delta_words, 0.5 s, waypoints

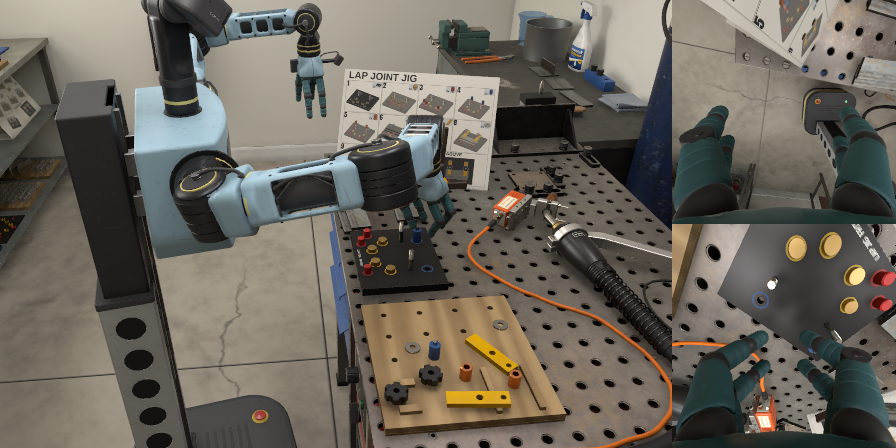R 187 676 1088, 10 99 9, -71 0 71, 31, tips 18 -24 131, 19 24 131, -19 23 131, -19 -24 131. L -74 570 1525, 0 100 0, 27 0 -96, 112, tips 19 66 131, 19 -66 131, -19 -66 131, -19 66 131. Base. Camera 777, -1 53 85, 100 1 0

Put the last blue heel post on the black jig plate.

R left 5 down 7 near 206 cw 18 tipleft 1t500500500i500500500m500500500r500500500 L right 0 tipaway 0 B500500500
